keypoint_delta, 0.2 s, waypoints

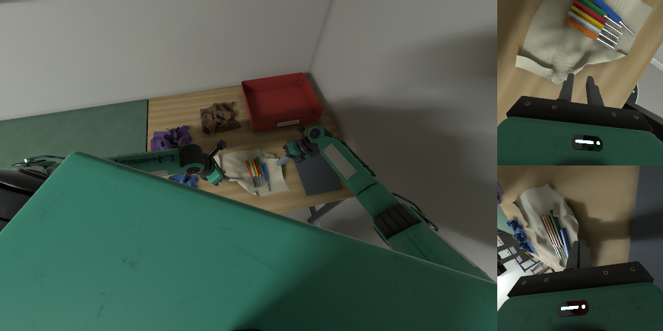R 136 753 409, -63 77 -13, 75 64 16, 2. L -95 703 325, 37 92 15, 53 -7 -85, 24. Base. Head 18 62. Camera 780, 0 88 47, 100 0 0

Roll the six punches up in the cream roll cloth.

R500500500504503501497497499 L529493490492505506481506498 E499500
